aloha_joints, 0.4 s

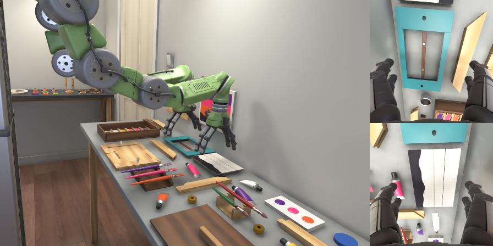R joints -7 22 33 45 44 -126 51, 608 -135 78, 0 0 -100, 100 0 0, 126, tips 18 -77 145, 18 76 145, -18 76 145, -18 -76 145. L joints -11 12 44 47 44 -125 58, 587 94 86, 5 -2 -100, -100 -6 -5, 126, tips 18 83 141, 18 -82 141, -18 -82 141, -18 82 142. Torso joints 744. Base. Camera -1 -916 419, 49 84 -25, 87 -49 7
[-0.196, 0.211, 0.769, 0.827, 0.774, -2.176, 1.015, 1.00, 0.018, 0.083, 0.141, 0.018, -0.082, 0.141, -0.018, -0.082, 0.141, -0.018, 0.082, 0.142, -0.120, 0.387, 0.580, 0.794, 0.767, -2.193, 0.893, 1.00, 0.018, -0.077, 0.145, 0.018, 0.076, 0.145, -0.018, 0.076, 0.145, -0.018, -0.076, 0.145, 0.744, 0.000, 0.000, 0.000]

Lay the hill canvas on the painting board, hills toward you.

[-0.192, 0.383, 0.649, 0.694, 0.743, -2.138, 0.932, 1.00, 0.018, 0.083, 0.142, 0.018, -0.083, 0.141, -0.018, -0.083, 0.141, -0.018, 0.083, 0.141, -0.121, 0.383, 0.584, 0.795, 0.770, -2.196, 0.895, 1.00, 0.018, -0.077, 0.145, 0.018, 0.076, 0.145, -0.018, 0.076, 0.145, -0.018, -0.076, 0.145, 0.744, 0.000, 0.000, 0.000]
